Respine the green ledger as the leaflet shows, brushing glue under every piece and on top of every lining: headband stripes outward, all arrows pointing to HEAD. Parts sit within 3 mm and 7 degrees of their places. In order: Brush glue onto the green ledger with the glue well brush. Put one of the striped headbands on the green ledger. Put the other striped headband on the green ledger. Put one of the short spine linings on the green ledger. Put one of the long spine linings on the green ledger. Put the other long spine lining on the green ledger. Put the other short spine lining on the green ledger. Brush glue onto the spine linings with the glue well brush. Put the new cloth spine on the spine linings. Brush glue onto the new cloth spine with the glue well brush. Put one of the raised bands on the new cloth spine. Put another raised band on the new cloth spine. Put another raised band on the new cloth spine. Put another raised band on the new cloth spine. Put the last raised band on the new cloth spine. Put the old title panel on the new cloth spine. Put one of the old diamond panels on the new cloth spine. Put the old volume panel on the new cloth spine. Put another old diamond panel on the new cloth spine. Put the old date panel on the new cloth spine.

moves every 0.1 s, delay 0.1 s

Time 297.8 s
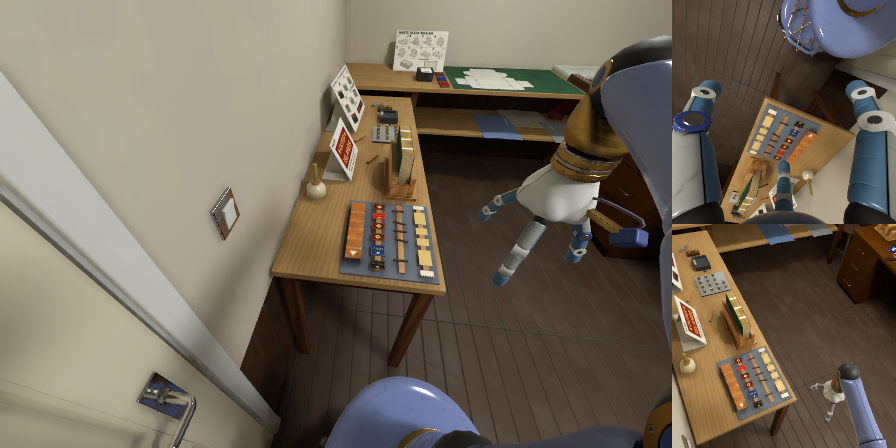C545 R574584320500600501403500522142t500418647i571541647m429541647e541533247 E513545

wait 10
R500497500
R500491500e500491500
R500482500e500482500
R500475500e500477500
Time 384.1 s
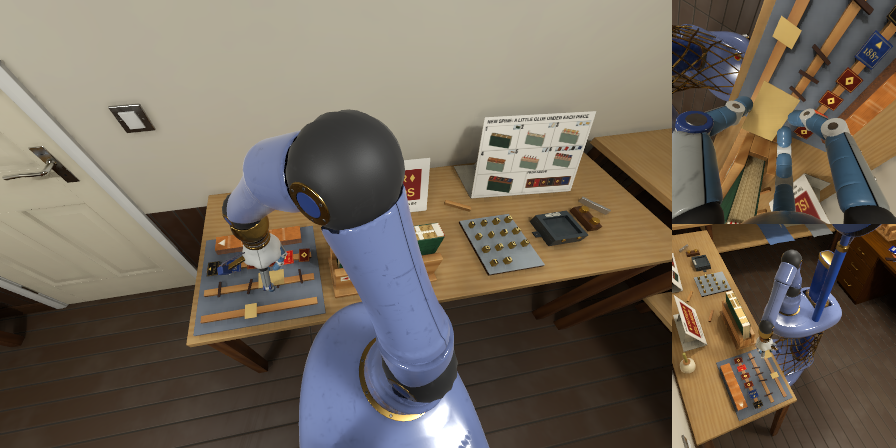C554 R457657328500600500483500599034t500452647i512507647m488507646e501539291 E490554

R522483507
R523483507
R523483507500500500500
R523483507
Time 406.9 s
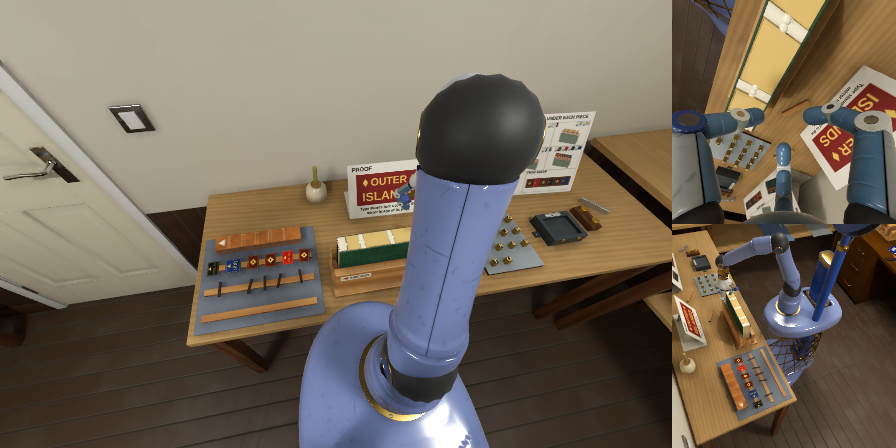C554 R553640364499600501482499598047t500468635i527515634m473515634e528535298 E490554

R459504535503500501500
R458505535503500501500t500499500
R458505535503500501500
R459506535504500501500t500500499
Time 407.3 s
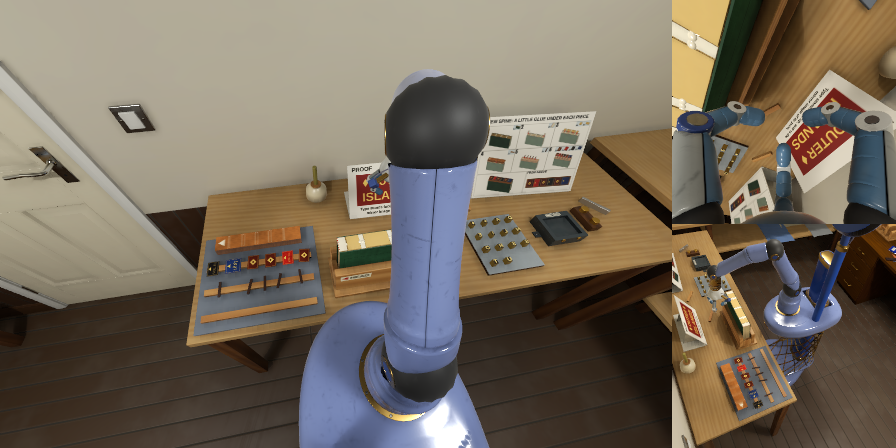C554 R536642379499600505482495598047t500468634i527515633m473515633e522539306 E490554

R459506536504500502500
R459506536504500502500
R459506536504500501500
R459506535504500501500e479521520
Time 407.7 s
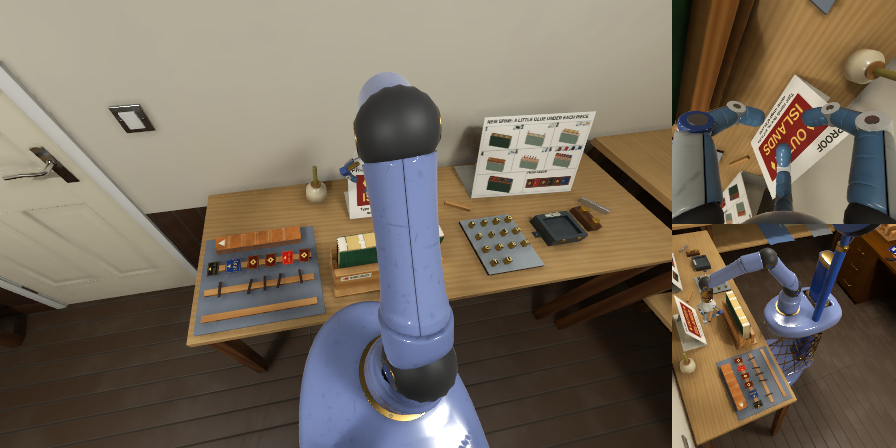C554 R519644394497600509483491598046t500469633i527515633m473515633e516546314 E490554

R459506535504500501500
R459506536504500501500
R459506536503500501500
R459507535503500502500
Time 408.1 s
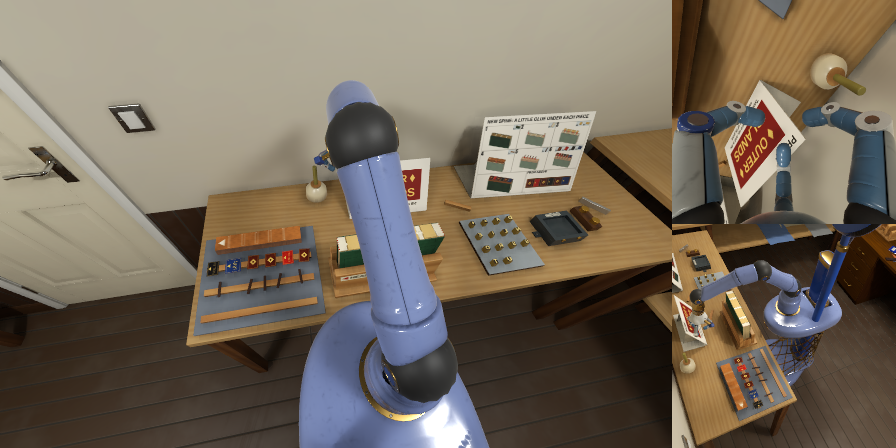C554 R502646409497599512483487598046t500469633i527515633m473515633e507555323 E490554

R459509535504500502500
R460510535504500501500
R462512533504500501500
R466514530504501501500
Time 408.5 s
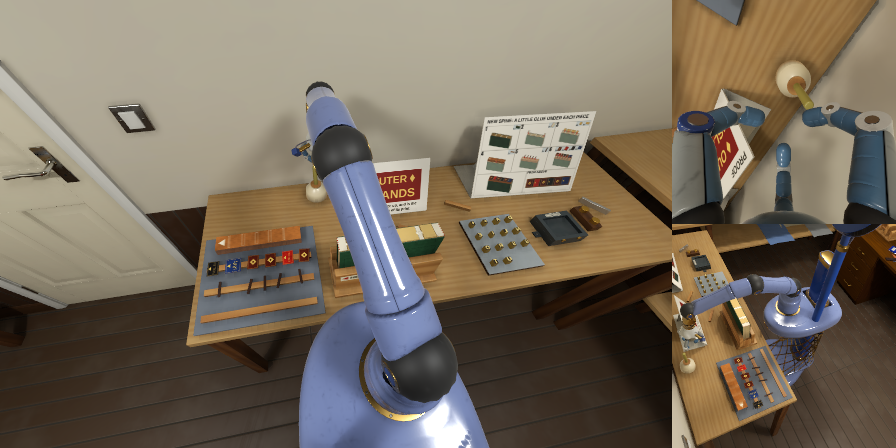C554 R484650423495599516483484597046t500469633i527515633m473515633e501570333 E490554

R478516521
R490516511502500501500
R498510504
R500504501
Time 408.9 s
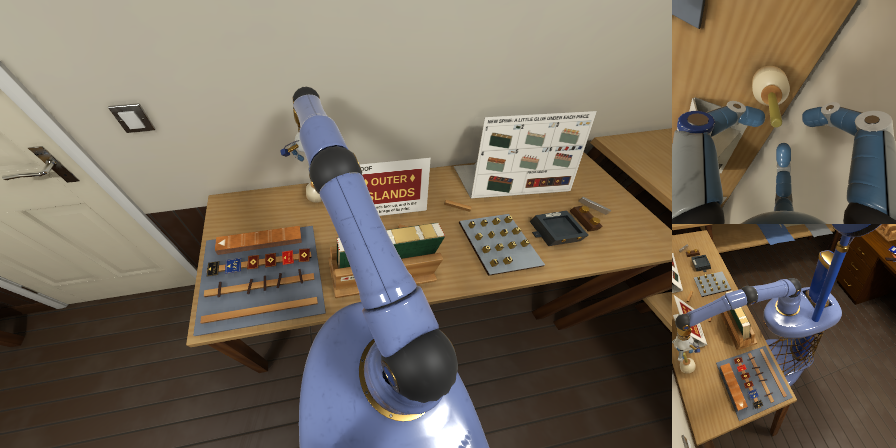C554 R476656430495598519484481597046t500469633i527515633m473515633e499586340 E490554

hold
hold
R506505502t500501500i497499500m503499500
R510513504t500504500i495497500m505498500
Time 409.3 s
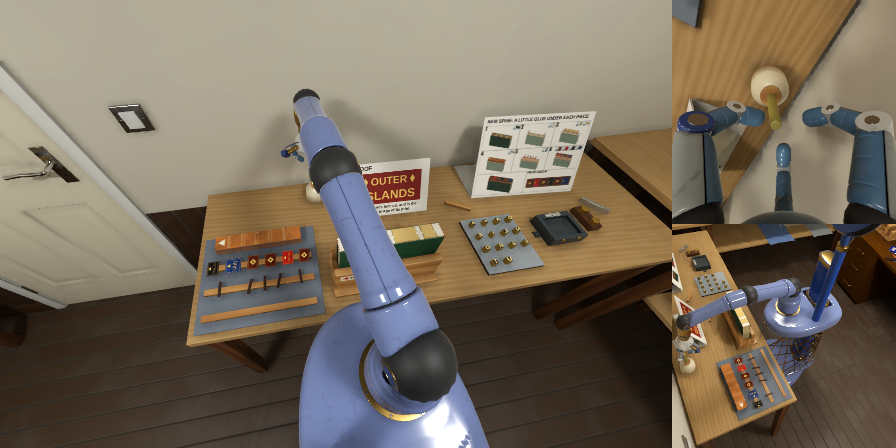C554 R476657431494598519484480597046t500469633i526515633m473515633e499585340 E490554

R510524504m505497500
R506532502i496498500m504497500
R502537501i499499499m501499499
R500536500t500505498i495497497m505497497
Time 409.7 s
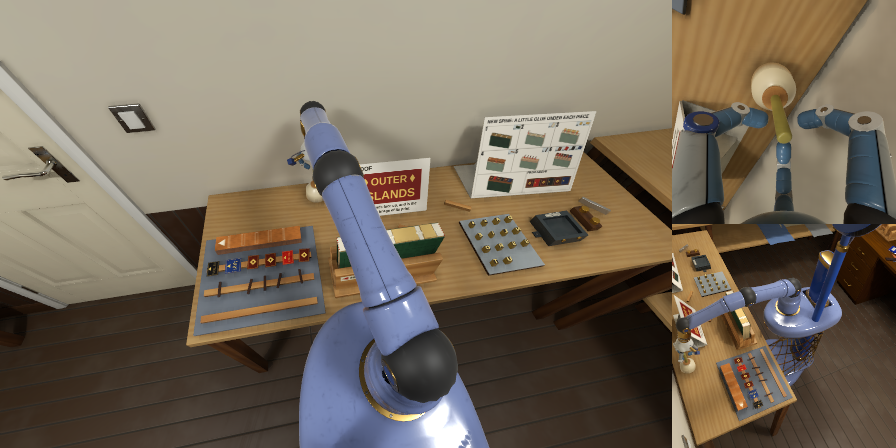C554 R480668432494598519484481597036t500473633i521512633m478512633e500589342 E490554

R500529500t500502500i499500500m501500500
R500520499t500502499i497499499m503499499
R500510500t500504498i494497497m507496497
Rt500501501i502501501m499501501
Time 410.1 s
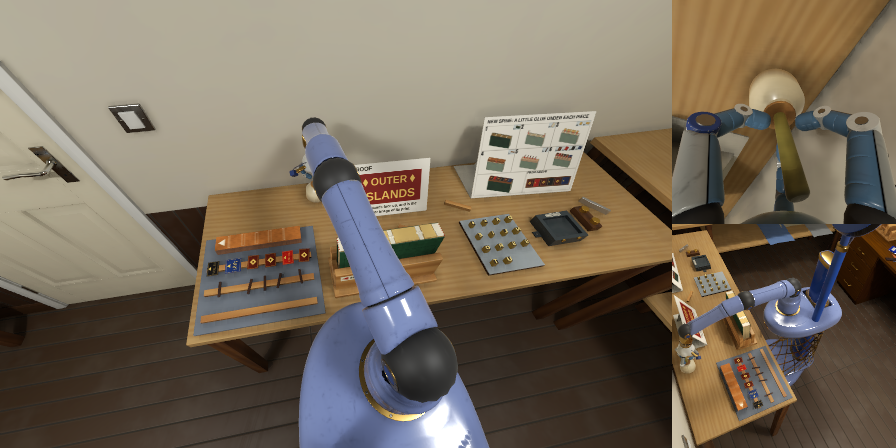C554 R480679432494598519484481597030t500476632i519511631m481511632e499595343 E490554

hold
hold
Rt500502500i498499501m502499501
Rt500505500i496497500m504497500
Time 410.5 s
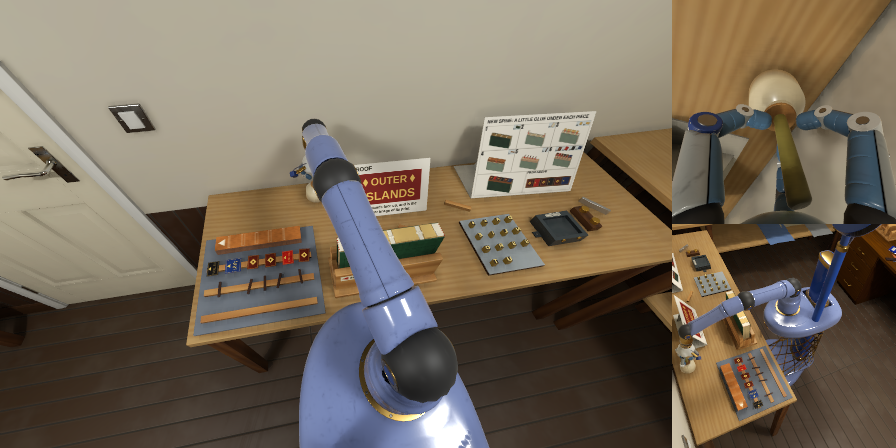C554 R480679432494598519484480597031t500476633i520512633m480512633e499595344 E490554

Rt500505500i496497500m504497500
Rt500504500i496497500m505497500
Rt500504500i496498500m505497500
Rt500504500i495498500m505497500
